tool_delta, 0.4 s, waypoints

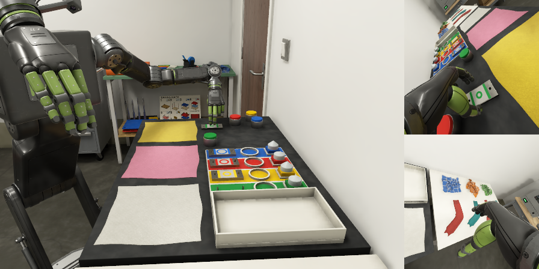R -219 144 440, 0 100 0, 77 0 -64, 96, tips 15 -12 123, 21 106 124, 4 106 125, -13 107 122, -28 104 102. L 38 452 1265, -1 100 -3, -2 3 100, 64, tips 15 -7 124, 24 -86 125, 6 -86 125, -10 -40 66, -21 -39 60. Base. Camera 494, -1 38 92, 100 2 0

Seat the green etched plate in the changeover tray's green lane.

R500500500500500500500 L500501529500500500499t500500500i500499500m500501500r500500500l499500500 B500500500
